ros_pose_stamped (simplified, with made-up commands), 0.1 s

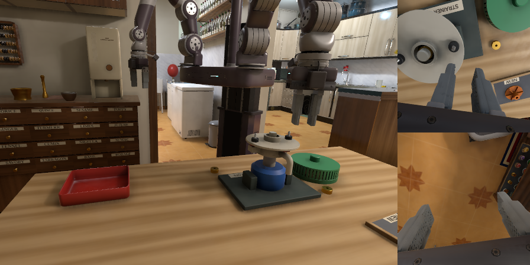R 321 -260 226, 0 0 -100, 0 100 0, 94. L 322 522 197, 0 0 -100, -63 77 0, 27. Base. Camera 873 717 305, -68 -68 -27, -72 70 3
right_pose: {position: {x: 0.3209, y: -0.2601, z: 0.2262}, orientation: {x: 0.000, y: -1.000, z: 0.001, w: 0.002}}
right_gripper: {position: 0.0940}
left_pose: {position: {x: 0.3219, y: 0.5218, z: 0.1968}, orientation: {x: 0.337, y: -0.942, z: -0.002, w: 0.001}}
left_gripper: {position: 0.0266}
base: {forward: 0.0000, left: 0.0000, turn_left: 0.000}

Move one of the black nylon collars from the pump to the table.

right_pose: {position: {x: 0.3207, y: -0.2600, z: 0.2262}, orientation: {x: 0.000, y: -1.000, z: -0.001, w: 0.002}}
left_pose: {position: {x: 0.3618, y: 0.4850, z: 0.1957}, orientation: {x: 0.245, y: -0.969, z: 0.002, w: 0.000}}
base: {forward: -0.0001, left: 0.0000, turn_left: -0.001}
